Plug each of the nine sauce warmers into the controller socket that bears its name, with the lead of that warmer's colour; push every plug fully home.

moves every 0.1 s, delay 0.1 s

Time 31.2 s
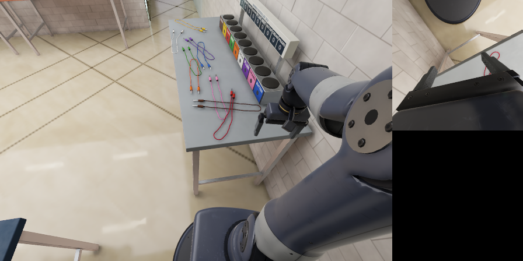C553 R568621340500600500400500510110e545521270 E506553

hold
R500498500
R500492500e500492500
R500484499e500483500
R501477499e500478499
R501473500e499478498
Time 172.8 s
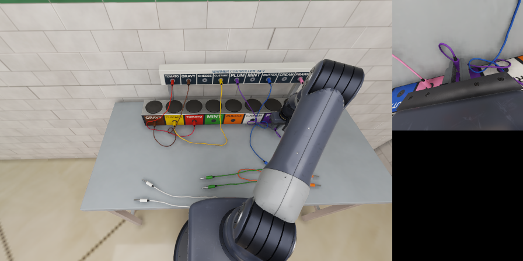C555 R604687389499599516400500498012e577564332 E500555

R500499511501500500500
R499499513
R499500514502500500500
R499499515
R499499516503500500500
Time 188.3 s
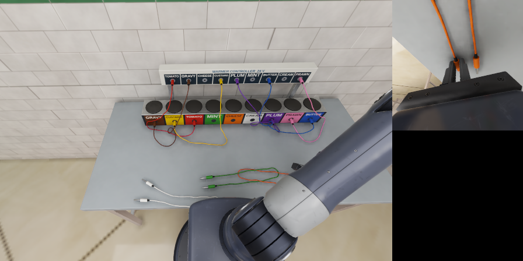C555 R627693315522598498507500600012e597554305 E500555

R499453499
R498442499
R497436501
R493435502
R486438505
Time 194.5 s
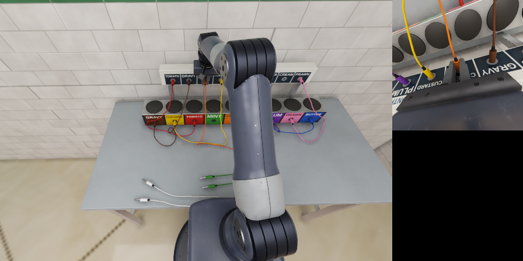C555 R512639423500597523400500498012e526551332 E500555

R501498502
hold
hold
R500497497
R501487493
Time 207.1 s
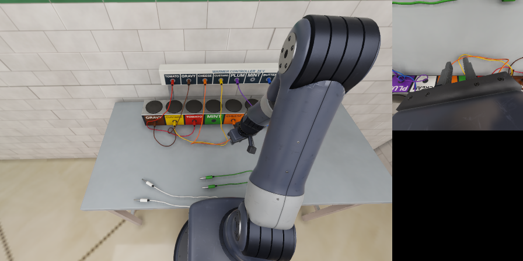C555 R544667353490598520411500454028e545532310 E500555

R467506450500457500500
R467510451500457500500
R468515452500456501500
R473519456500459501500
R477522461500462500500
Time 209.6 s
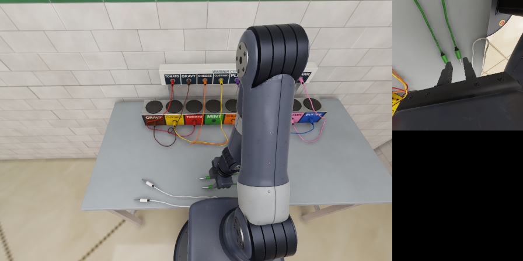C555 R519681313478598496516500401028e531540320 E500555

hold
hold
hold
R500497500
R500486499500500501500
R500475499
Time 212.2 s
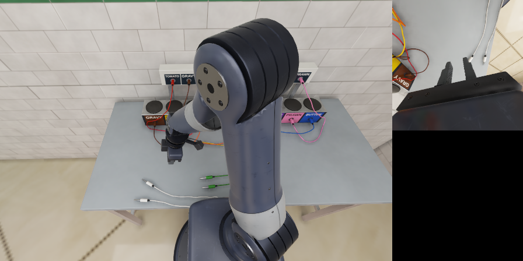C555 R475659330477597497514500401028e514529296 E500555

hold
R501499500
hold
R502499500
R502499500
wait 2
B499496500
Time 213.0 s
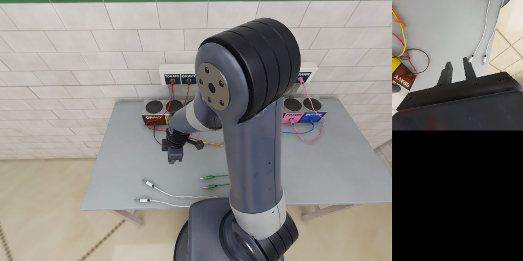C555 R476659330477597497514500401028e515529296 E500555

B498486500
B495471500
B493457500
R502499499500501500500 B491448500
B490444501
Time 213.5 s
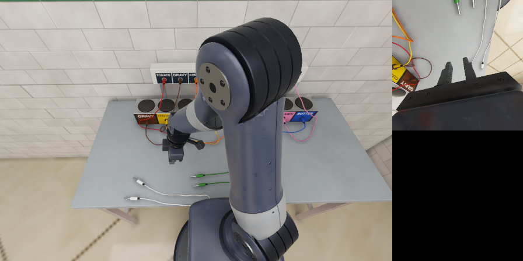C555 R476659330477597497513500401028e513529297 E500555

B491446501
B492451500
B493460500
B495473500
B498488500
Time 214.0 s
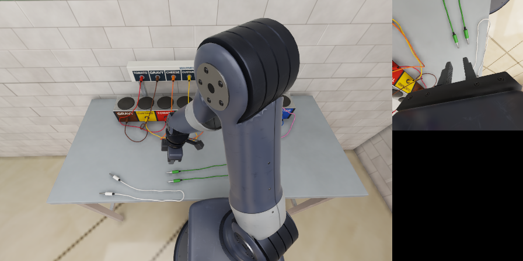C555 R475659330477597497513500401028e512529297 E500555

R499500500
hold
hold
hold
R501511500
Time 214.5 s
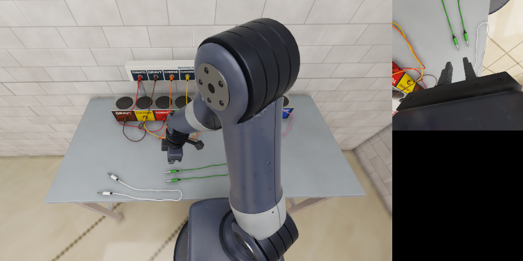C555 R475659330477597497513500401028e515529296 E500555

R501525500
R500538500
R500544500
R501538500
R502526500
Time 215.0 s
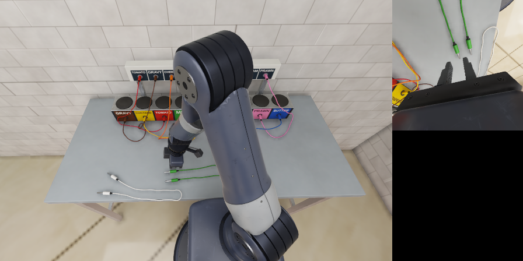C555 R475678330478597497513500401028e505540310 E500555

R501513500
hold
hold
R501499499
hold
R501501500
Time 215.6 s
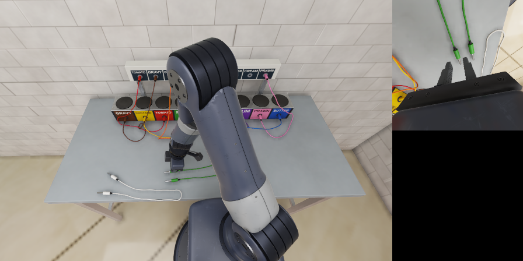C555 R476681330478597497513500401028e503543312 E500555

R500511500500498500500
R500522501500497500500
R500526501
R500523500
R500515499
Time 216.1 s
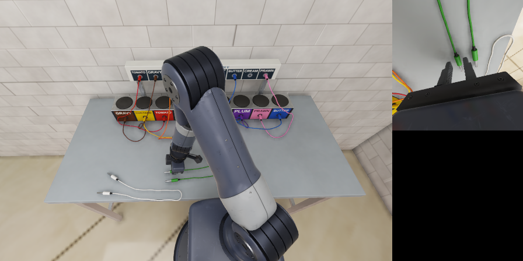C555 R475690331478597496516500401028e499549317 E500555

R501508500
R501503500
hold
hold
R501501500500500500472
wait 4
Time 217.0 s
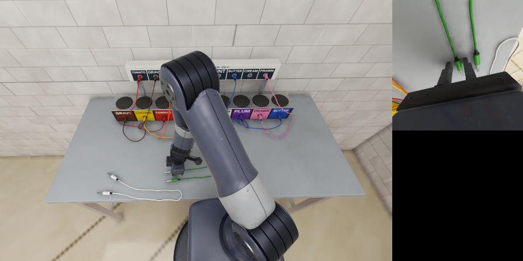C555 R475694331478597496516500401028e497553320 E500555

hold
hold
hold
hold
hold
R501487499
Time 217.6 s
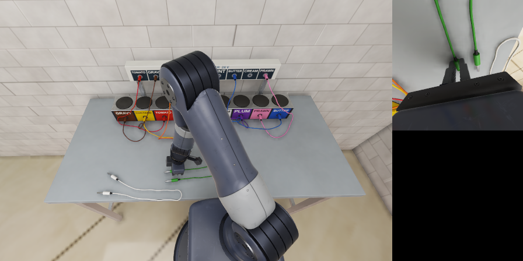C555 R475694331478597496516500401012e497553320 E500555

R501470499
R501452499
R502440499
R503434501
R504435503500502500500
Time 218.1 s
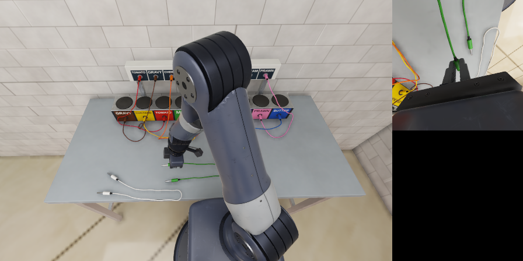C555 R475671331477597497516500401012e506538308 E500555

R508436508500505500500
R513435513500507500500
R517439518499510500500
R521442524499514500500
R527450531500519499500
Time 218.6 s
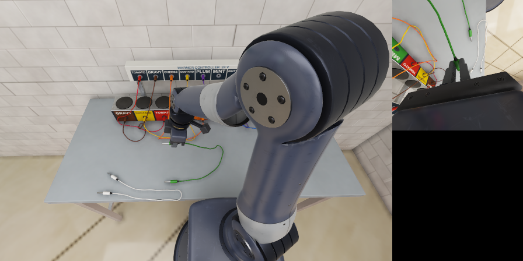C555 R481637338477597500502500400012e525523286 E500555

R533458538500524499500
R538472544500528500500
R542484549500532500500
R544495551500535500500
R545503552500537500500
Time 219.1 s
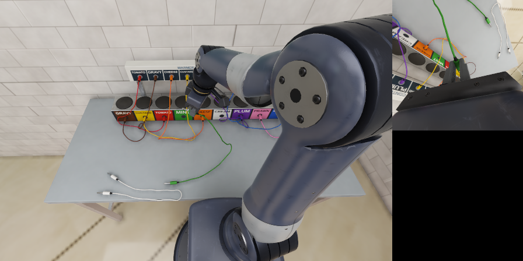C555 R503620363481597511447499415012e533522285 E500555

R544508554501538500500
R542511555501538499500
R536515556500537499500
R531518557500537500500
R524521556501533500500
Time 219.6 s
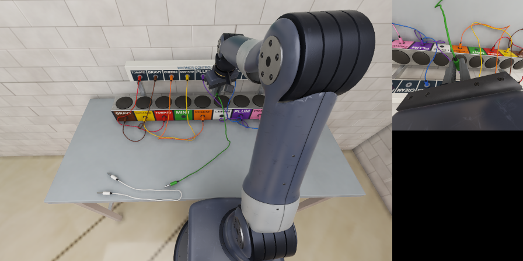C555 R522625390492598520407500463012e534528301 E500555

R518523552501528500500
R510522540501516500500
R504519527501507500500
R500511514
hold
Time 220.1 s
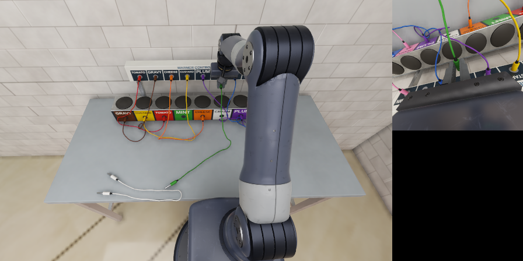C555 R529636412500598522400500498012e535541321 E500555

hold
hold
hold
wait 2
R499500498
hold
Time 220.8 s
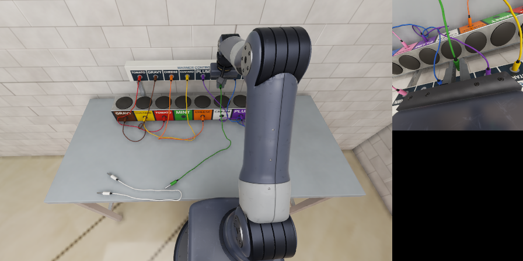C555 R529636412499597522400500497012e534542323 E500555

R500499499
hold
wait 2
R502503506
R502506513
R502506516500501500500
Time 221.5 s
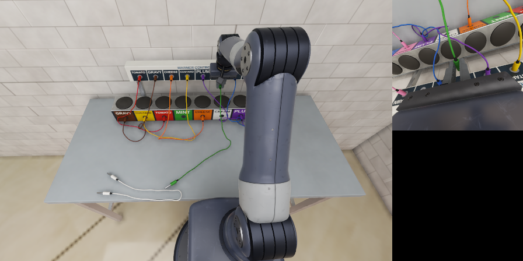C555 R529637413499597522400500497012e534543324 E500555

R502504515
R502502513
R501500511
R500499510501500500500
R500499510
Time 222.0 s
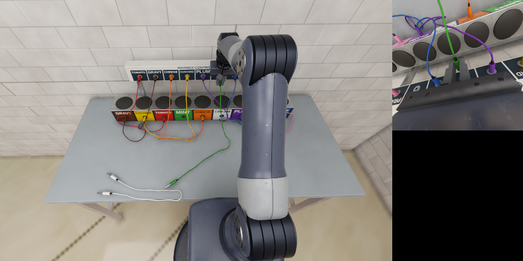C555 R529639421500598522400500498012e534549330 E500555

R500498512501500500500
R500499513502500500500
R500499513
R500499514502500500500
R500498515503500500500
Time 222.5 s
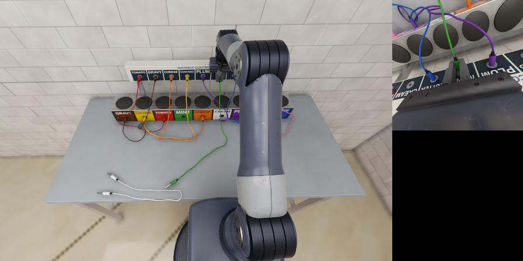C555 R529639428500597524400500498012e534554334 E500555

R500498516504500500500
R500498513
hold
hold
R501498507
